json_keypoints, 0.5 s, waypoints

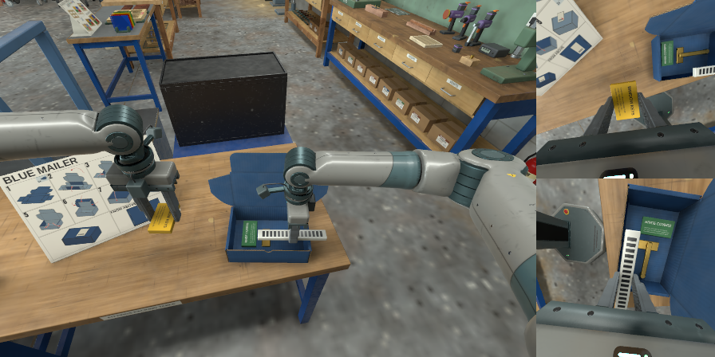R 521 -70 138, -3 -1 -100, 100 -1 -3, 29. L 503 264 251, 0 0 -100, 0 -100 0, 54. Base. Head 0 46. Camera 138 2 766, 69 0 -72, 0 -100 0
{"right": {"points": [523.9, -69.7, 257.8, 496.3, -70.2, 138.4, 545.2, -70.6, 137.2]}, "left": {"points": [503.7, 264.2, 370.9, 503.4, 227.4, 250.9, 503.4, 301.3, 251.0]}, "base": [0.0, 0.0, 0.000], "head": [0.001, 0.800]}

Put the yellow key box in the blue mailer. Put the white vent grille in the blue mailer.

{"right": {"points": [537.1, 2.5, 184.7, 513.3, 1.8, 65.5, 552.3, 1.5, 64.1]}, "left": {"points": [503.6, 264.7, 371.1, 503.3, 232.8, 251.1, 503.3, 296.9, 251.1]}, "base": [0.0, 0.1, 0.000]}
